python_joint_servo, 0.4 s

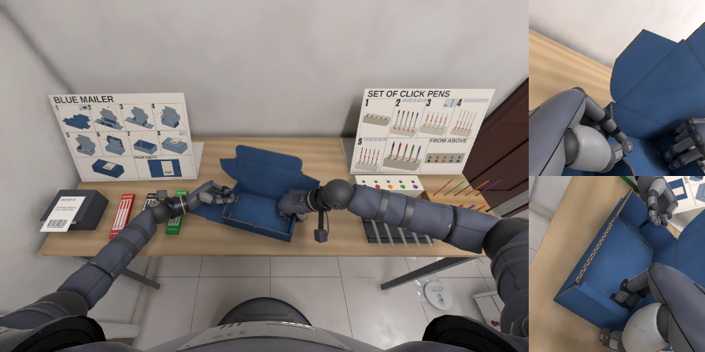R joints 44 45 -79 109 51 -46 -8, 420 -87 26, 8 -9 -99, 32 95 -6, 13, tips 16 26 125, 23 54 123, 6 55 123, -10 43 54, -22 42 51. L joints 11 31 -30 72 132 -51 -27, 475 108 54, -23 -96 -17, -97 24 -3, 0, tips 20 -40 124, 18 -52 124, 6 -44 73, -10 -41 65, -21 -39 58. Torso joints 769. Base. Head 0 54. Camera 120 1 671, 58 0 -81, 0 -100 0
right.servo_j([0.762, 0.777, -1.373, 1.907, 0.889, -0.803, -0.145])
right.gripper.move(0.013)
right.move_thumb(0.016, 0.026, 0.125)
right.move_index(0.023, 0.054, 0.123)
right.move_middle(0.006, 0.055, 0.123)
right.move_ring(-0.010, 0.043, 0.054)
right.move_little(-0.022, 0.042, 0.051)
left.servo_j([0.194, 0.538, -0.520, 1.256, 2.299, -0.894, -0.472])
left.gripper.move(0.000)
left.move_thumb(0.020, -0.040, 0.124)
left.move_index(0.018, -0.052, 0.124)
left.move_middle(0.006, -0.044, 0.073)
left.move_ring(-0.010, -0.041, 0.065)
left.move_little(-0.021, -0.039, 0.058)
torso.move(0.769)
base.move(0.000, 0.000, 0.000)
head.move(-0.002, 0.948)

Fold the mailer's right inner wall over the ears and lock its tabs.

right.servo_j([0.771, 0.823, -1.374, 1.941, 0.924, -0.749, -0.144])
right.gripper.move(0.016)
right.move_thumb(0.016, 0.026, 0.124)
right.move_index(0.023, 0.056, 0.123)
right.move_middle(0.006, 0.057, 0.122)
right.move_ring(-0.010, 0.043, 0.053)
right.move_little(-0.021, 0.041, 0.052)
left.servo_j([0.196, 0.528, -0.526, 1.226, 2.295, -0.901, -0.478])
left.move_thumb(0.015, -0.040, 0.124)
left.move_index(0.016, -0.055, 0.125)
left.move_little(-0.021, -0.040, 0.058)
base.move(0.000, 0.000, -0.001)
